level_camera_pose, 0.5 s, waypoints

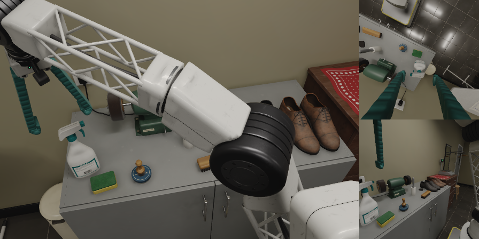R -397 604 621, -16 94 29, -87 0 -50, 132. Camera 970, -3 71 70, 100 4 0
R401651405484594529413500450132

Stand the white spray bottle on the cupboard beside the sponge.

done
